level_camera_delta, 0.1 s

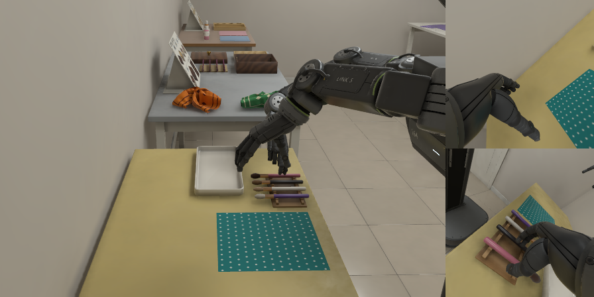R 189 613 1293, 0 100 0, 3 0 -100, 44, tips 12 11 105, 20 67 106, 5 68 105, -9 33 56, -18 32 50. L 88 393 850, 0 100 0, 100 0 3, 81, tips 13 10 103, 18 -89 104, 3 -89 105, -11 -90 102, -24 -88 86. Base. Camera 663, 0 39 92, 100 -1 0

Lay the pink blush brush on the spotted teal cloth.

R500501500500500500489t500505500i500496500m500497500r500500500l500501500 L500500500500500500500 B500500500
